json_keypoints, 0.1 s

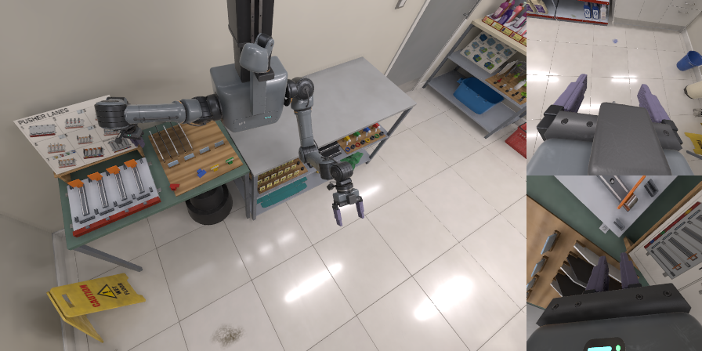R -130 -614 993, 0 -1 -100, -47 -88 0, 24. L 674 219 1147, 78 0 -62, 0 -100 0, 94. Base. Camera 851 -274 2075, -46 20 -87, 34 94 4
{"right": {"points": [-129.7, -613.2, 1112.8, -119.3, -594.6, 992.7, -140.0, -633.2, 992.9]}, "left": {"points": [580.5, 219.4, 1221.4, 674.4, 162.2, 1146.8, 674.5, 276.2, 1146.8]}, "base": [0.0, 0.0, 0.000]}

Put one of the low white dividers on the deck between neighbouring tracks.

{"right": {"points": [-140.3, -600.5, 1111.8, -132.9, -580.4, 991.7, -147.3, -621.8, 991.9]}, "left": {"points": [580.4, 219.5, 1221.2, 674.3, 162.4, 1146.6, 674.4, 276.4, 1146.6]}}
